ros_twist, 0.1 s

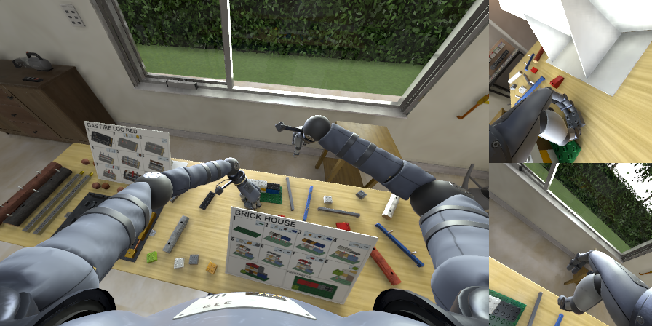R 616 -212 245, 0 0 -100, 98 -19 0, 54, tips 15 12 124, 24 81 125, 7 81 126, -10 40 66, -22 40 59. L 472 -22 21, 1 0 -100, 56 83 0, 28, tips 15 -24 125, 24 -67 126, 6 -67 126, -10 -40 66, -21 -39 59. Base. Head 0 52. Camera 125 0 765, 62 0 -78, 0 -100 0

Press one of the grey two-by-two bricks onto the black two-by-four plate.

right_twist: {linear: {x: 0.000, y: 0.000, z: 0.000}, angular: {x: 0.00, y: 0.00, z: 0.00}}
right_gripper: {position: 0.054}
right_thumb: {thumb_x: 0.000, thumb_y: 0.000, thumb_z: 0.000}
right_index: {index_x: 0.000, index_y: 0.000, index_z: 0.000}
right_middle: {middle_x: 0.000, middle_y: 0.000, middle_z: 0.000}
right_ring: {ring_x: 0.000, ring_y: 0.000, ring_z: 0.000}
right_little: {little_x: 0.000, little_y: 0.000, little_z: 0.000}
left_twist: {linear: {x: 0.000, y: 0.000, z: 0.000}, angular: {x: 0.00, y: 0.00, z: 0.00}}
left_gripper: {position: 0.012}
left_thumb: {thumb_x: 0.020, thumb_y: -0.184, thumb_z: -0.065}
left_index: {index_x: -0.016, index_y: 0.081, index_z: -0.034}
left_middle: {middle_x: 0.001, middle_y: 0.074, middle_z: -0.043}
left_ring: {ring_x: 0.004, ring_y: 0.001, ring_z: -0.032}
left_little: {little_x: 0.002, little_y: 0.000, little_z: -0.017}
cmd_vel: {linear: {x: 0.000, y: 0.000}, angular: {z: 0.00}}
head: {pan: 0.00, tilt: 0.00}
